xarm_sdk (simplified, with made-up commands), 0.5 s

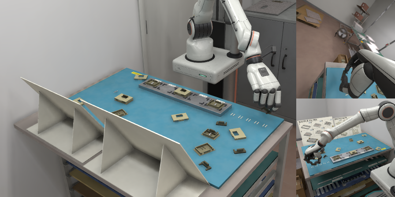R 434 592 71, 1 3 -100, 53 85 3, 6, tips 25 46 155, 26 85 157, 9 62 93, -14 58 83, -30 57 76. Base. Camera 1700 1137 904, -63 -60 -50, -66 75 -7
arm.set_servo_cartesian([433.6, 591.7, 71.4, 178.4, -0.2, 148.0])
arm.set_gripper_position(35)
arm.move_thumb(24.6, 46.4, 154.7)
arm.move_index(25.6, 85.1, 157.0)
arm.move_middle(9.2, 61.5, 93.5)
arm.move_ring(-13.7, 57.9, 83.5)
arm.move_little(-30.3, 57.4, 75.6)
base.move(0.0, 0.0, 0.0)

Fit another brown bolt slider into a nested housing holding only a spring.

arm.set_servo_cartesian([436.2, 500.2, 96.5, 178.7, -0.5, 124.8])
arm.set_gripper_position(0)
arm.move_thumb(25.6, 53.2, 151.5)
arm.move_index(26.7, 78.0, 153.7)
arm.move_middle(9.2, 63.9, 89.7)
arm.move_ring(-14.3, 60.2, 79.8)
arm.move_little(-30.3, 58.4, 72.6)
base.move(-0.1, 0.0, 0.0)
